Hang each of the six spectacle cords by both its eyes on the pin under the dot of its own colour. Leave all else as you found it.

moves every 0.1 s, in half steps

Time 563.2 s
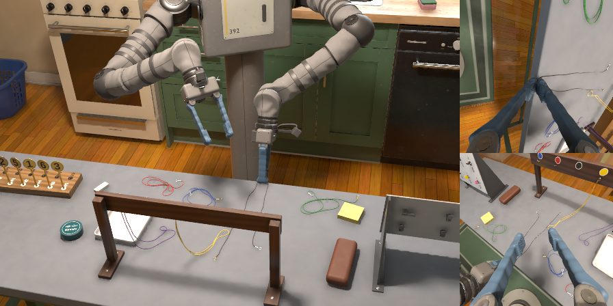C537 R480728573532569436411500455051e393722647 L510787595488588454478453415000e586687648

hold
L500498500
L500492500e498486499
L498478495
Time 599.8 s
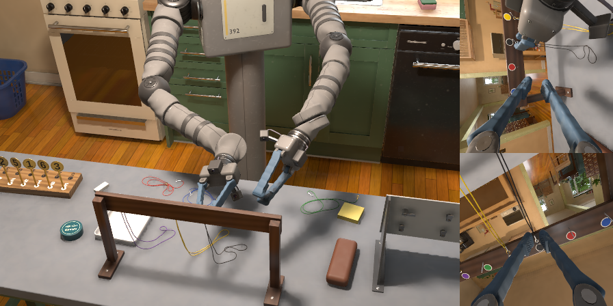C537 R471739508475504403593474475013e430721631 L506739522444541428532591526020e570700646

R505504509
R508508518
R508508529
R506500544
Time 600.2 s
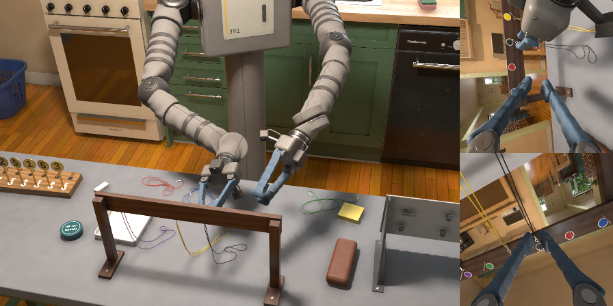C537 R472740511475504403593474475013e429722632 L506739522444541428532591526020e570700646

R504488554
R500472563
R497462566
R495464559e459502511
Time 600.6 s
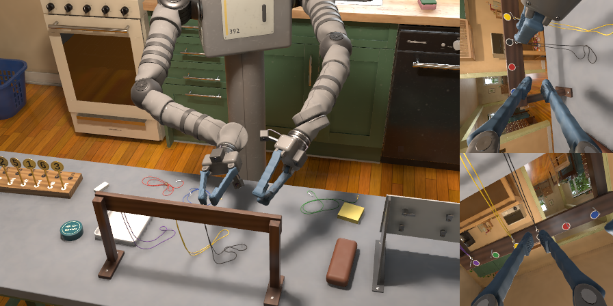C537 R473737519476504403593474476013e423725634 L506739522443541428532591526020e570700646

R496470546
R498480527
hold
hold
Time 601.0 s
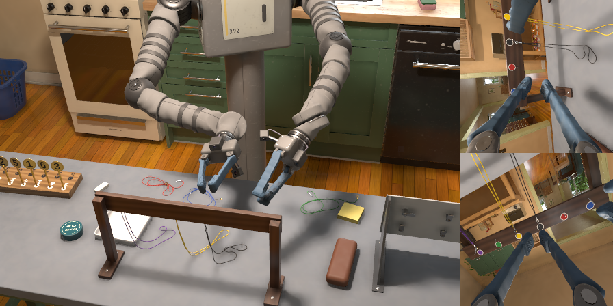C537 R472732526476504403593474476013e418725635 L506739522443541428532591526020e570700646

hold
hold
R500500500499500497537 L499500502499502497480
R498502504499498487500 L502502505494506489500
R498504510500496470500 L506506511486512475500
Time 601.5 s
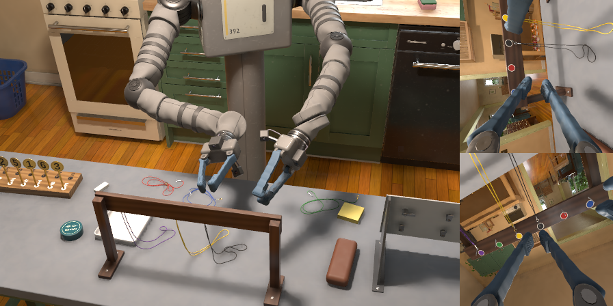C537 R472732527476504403592471476017e418725635 L506740522444541428535590524020e571700646

R493508521502492442500 L514510519471522454500
R492512529504490417500 L521514528461530432500
R489514537508490397500e441526538 L527516535452540416500
R490514541512494386500e439526542 L529520540449546408500e548438505
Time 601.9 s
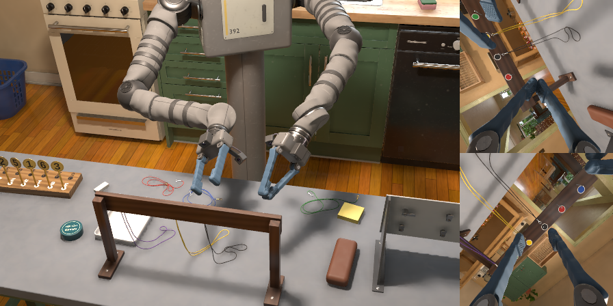C537 R471735531486516402571433479050e412729640 L509742526448546428568573497000e578696647

R489514543518498382500 L530522543451550404500e542434504
R491514544522502384500 L531524545452554400500e534432506
R491514544526506385500 L532524548455556399500e527434507
R489514543531512387500 L534524549459558401500e527440509
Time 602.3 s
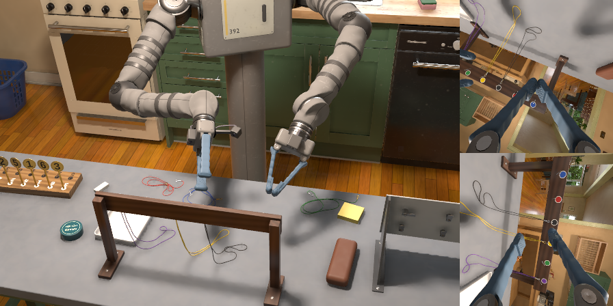C537 R469737538499531405523407470050e403733647 L513745532453552429588528463000e584685648

R488514545534518391500 L535524551460560402500e532458511
R488514545539522395500 L539526553465562401500
R490514546544526399500 L541528558467566402500
R488514545547530402500 L544530561473568402500
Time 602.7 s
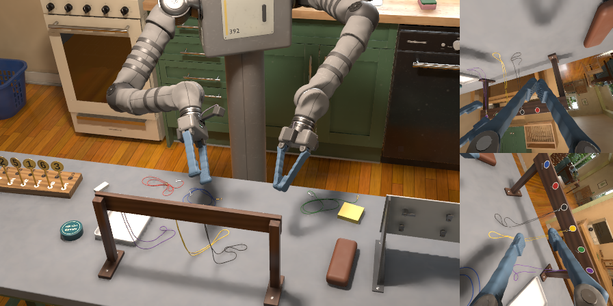C537 R467739546514548414457424451050e399738653 L520750542462563432564465432000e589678649

R488514545550534406500 L550536573479568403500e533464516
R490516546552538411500 L557540582487568406500e534464518
R490514546554542421500 L563544593496562414500e544476520
R489514543553542429500 L569548600508556423500e541474521
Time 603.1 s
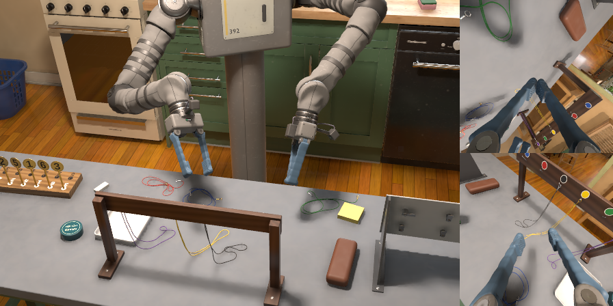C537 R465741552524560424422465448050e399741655 L528755553472573438516440422000e595672652

R490512535544536445500 L570548602517542438500
R492510525534528460500 L569546600522530451500e534482518
R497504514520518478500 L556540586523518466500e533498516
R500502506511508489500 L543530563519508480500e526506511
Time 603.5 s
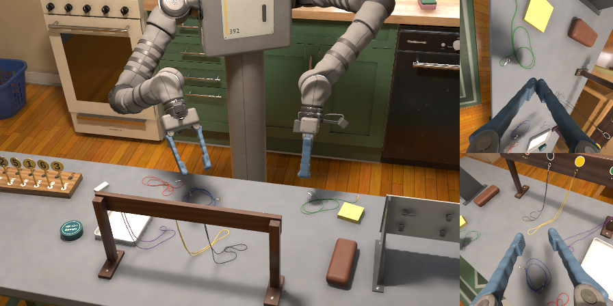C537 R464743557528569433409499460050e400742656 L540763570486586450480448417000e601669656

L523518538513502488500
L511510520509500495500
hold
hold
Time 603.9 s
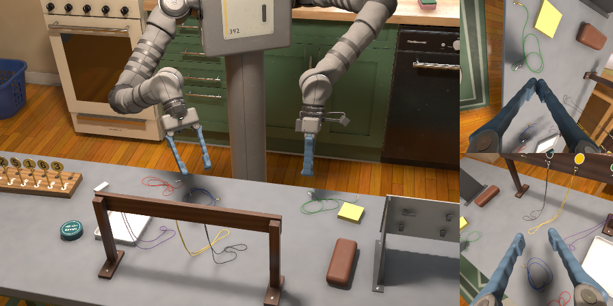C537 R464743557529569434408500460050e400741655 L542765574488588454478453414000e603670656

L500500500
hold
L504504495500498500500
L516514487500492500500
L536534476500482500500
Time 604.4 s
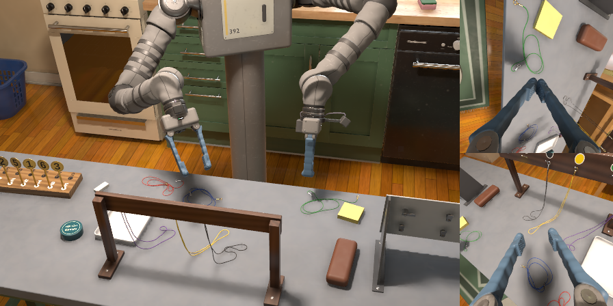C537 R464743557529569434408500460050e400741655 L543765573489588454479453414000e603670656

L557554461500472500500
L570568451500466500500e496566488
L576576447500464500500e494576489
L566572456500468500500
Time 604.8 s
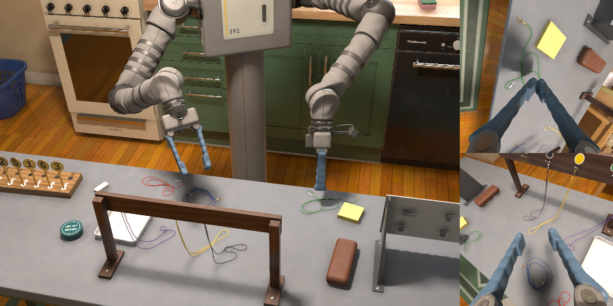C537 R464743557529569434408500460050e400741655 L553775566497589454494454412000e602679654

L548564468498476499500
L527548481
L512536492
L504522491
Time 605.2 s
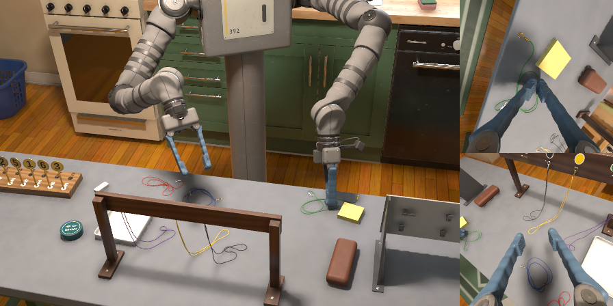C537 R464743557529569434408500460050e400741655 L559784562501588453503453412000e600687653

L497512481500502500500
L490504466500506500500
L482502449500510500500
L473504435497514501500
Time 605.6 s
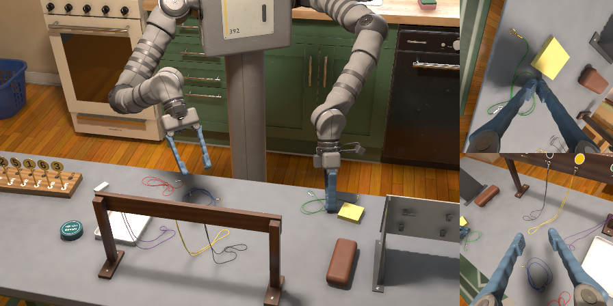C537 R464743557529569434408500460050e400741655 L558785558501589454501454411000e597690652

L461502432496514500500
L450504436496514500500
L441504443494512500500
L430504454494512500500
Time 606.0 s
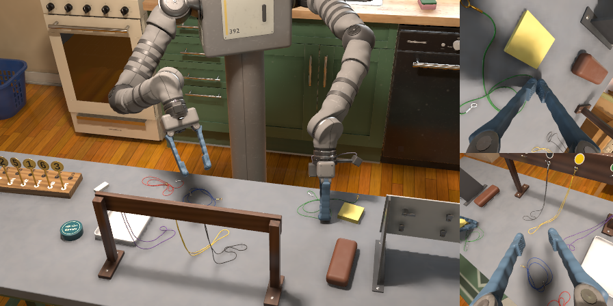C537 R464743557529569434408500460050e400741655 L551785547497588452494452412000e586697649

L424504469496512500500
L419504482496512500500e435514489
L416504494497510501500
L415504506498510499500
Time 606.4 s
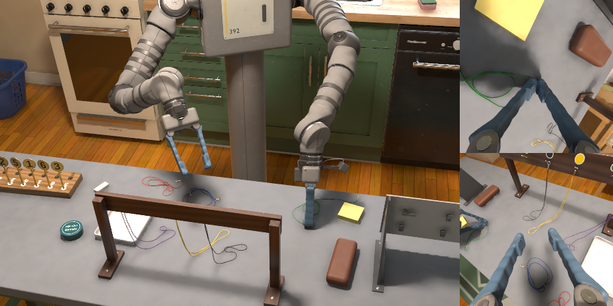C537 R464743557529569434408500460050e400741655 L539785543493587451489450414000e576700647

L418504520500510500500
L424504538502510501500
L431504552504510500500
L438504561504510500500
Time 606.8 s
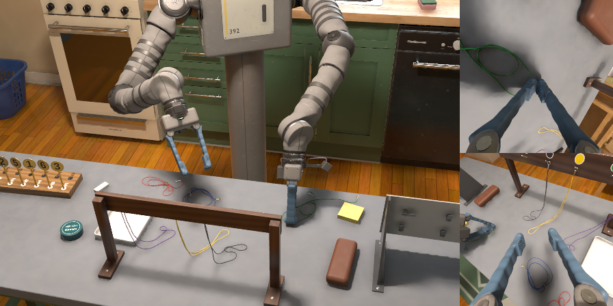C537 R464743557529569434408500460050e400741655 L527785548491587451484451415000e573698646

L444504568504510500500e512468498
L451504573504508500500
L459504578504506500500
L470504583
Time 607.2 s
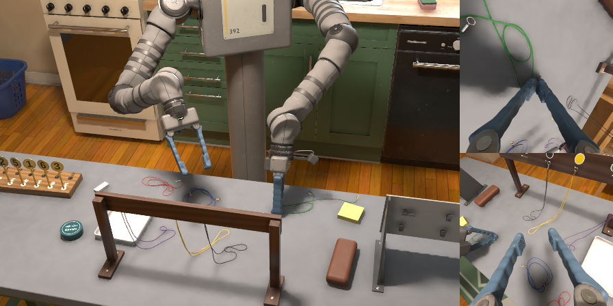C537 R464743557529569434408500460050e400741655 L519785557489588453480452415000e575693646

L480504587
L485504589502502501500
L490504589
L491504589e526466506
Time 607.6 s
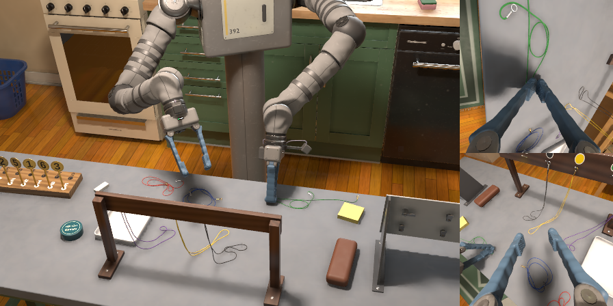C537 R464743557529569434408500460050e400741655 L515785572489588453479452415000e580687647

L495504586
L495504580503502499500
L500504569
L502504553
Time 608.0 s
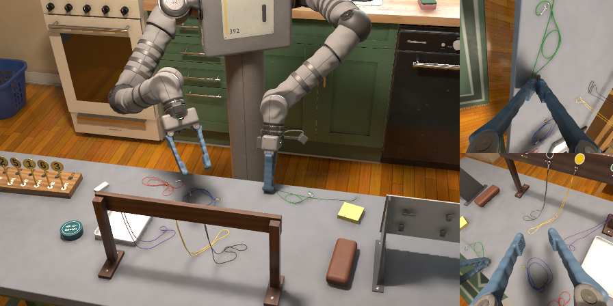C537 R464743557529569434408500460050e400741655 L514785584488588454478452415000e584683648

L505504536
L504504523
hold
hold
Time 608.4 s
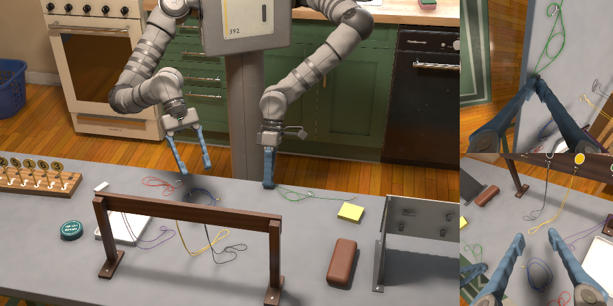C537 R464743557529569434408500460050e400741655 L514785588488588454478453415000e586682648

hold
hold
hold
hold
L503498503
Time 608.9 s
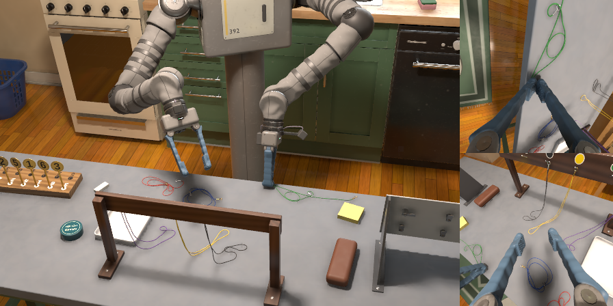C537 R464743557529569434408500460050e400741655 L514785589488588454478453415000e586682648

L502492501
L501482498
L500474496
L500474496
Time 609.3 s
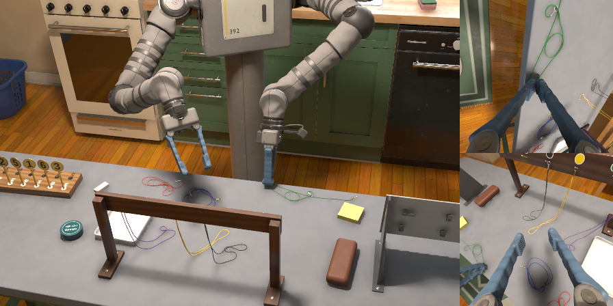C537 R464743557529569434408500460050e400741655 L514783588488588455478453414000e586680648

L500478496
L499486497
hold
hold
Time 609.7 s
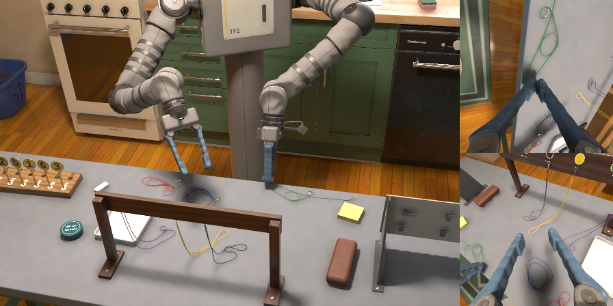C537 R464743557529569434408500460050e400741655 L514780588488588455478453414000e586679649

hold
hold
L507502494500510500500
L515504489500522500500
L527508481500540500500
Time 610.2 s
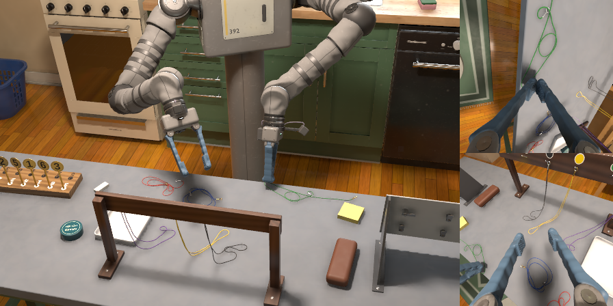C537 R464743557529569434408500460050e400741655 L515780587487588455474453415000e587679649

L534514475500552500500
L534520475499552502500
L528522479499542502500
L516522487499526502500
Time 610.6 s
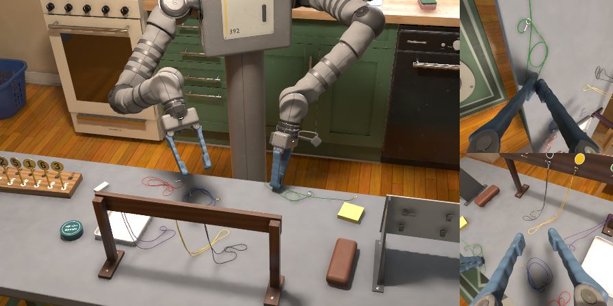C537 R464743557529569434408500460050e400741655 L520783584475588461453453425000e595683651

L509518495
L504512502500500500500e496502498
L505506504500490500500
L505504509500476500500
